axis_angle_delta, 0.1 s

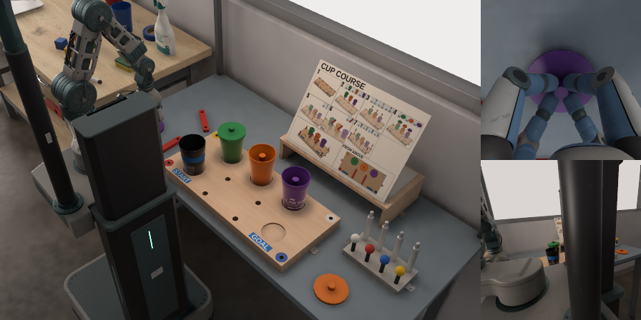R 233 -307 -8, 0 0 -100, 27 -96 0, 16, tips 0 -18 157, 18 0 157, 0 18 157, -17 0 157. Base. Camera -1179 443 1226, 56 -48 -68, -65 -76 0

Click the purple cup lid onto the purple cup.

position: 0.0 0.0 0.0; gripper: 0.1; thumb: 0.0 0.8 -0.3; index: -1.3 0.0 -0.7; middle: 0.0 -1.2 -0.5; ring: 1.3 0.0 -0.7
base: 0.0 0.0 0.0
